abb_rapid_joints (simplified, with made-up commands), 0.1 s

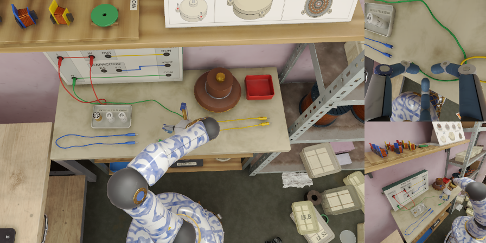R joints 126 -27 88 128 62 72 42, 429 -30 53, 30 40 -87, -30 -82 -49, 27, tips 0 -21 133, 19 11 133, -18 11 133. Torso joints 477. Base. Camera 55 -16 1129, 36 -4 -93, -13 -99 -1
MoveAbsJ [126.2,-27.2,88.2,127.8,62.3,71.8,42.1], v10, fine, tool0;
g_MoveTo 27.1;
Set_thumb [0.0,-21.4,132.8];
Set_index [18.9,10.6,133.0];
Set_middle [-18.5,11.1,132.9];
Set_torso [477.2];
Set_base [0.0,0.0,0.0];

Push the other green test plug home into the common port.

MoveAbsJ [132.1,-29.0,91.0,128.5,60.6,76.4,40.3], v300, fine, tool0;
g_MoveTo 27.0;
Set_thumb [0.0,-21.3,133.0];
Set_index [19.6,11.2,133.0];
Set_middle [-18.2,11.1,132.8];
Set_torso [478.2];
